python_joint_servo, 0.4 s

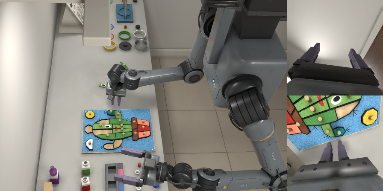R joints 1 1 -7 91 36 -92 70, 425 -251 69, 0 1 -100, 99 -16 -1, 21. L joints -36 14 22 137 -25 -7 29, 427 296 399, 97 -26 -3, 26 97 0, 94. Torso joints 573. Base. Camera 486 907 1470, -11 -65 -75, -99 8 8
right.servo_j([0.013, 0.016, -0.119, 1.591, 0.624, -1.613, 1.221])
right.gripper.move(0.021)
left.servo_j([-0.621, 0.244, 0.388, 2.394, -0.432, -0.116, 0.499])
left.gripper.move(0.094)
torso.move(0.573)
base.move(0.000, 0.000, 0.000)

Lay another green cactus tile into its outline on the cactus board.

right.servo_j([0.113, 0.027, 0.139, 1.471, 0.635, -1.594, 1.189])
left.servo_j([-0.620, 0.244, 0.387, 2.393, -0.432, -0.117, 0.499])
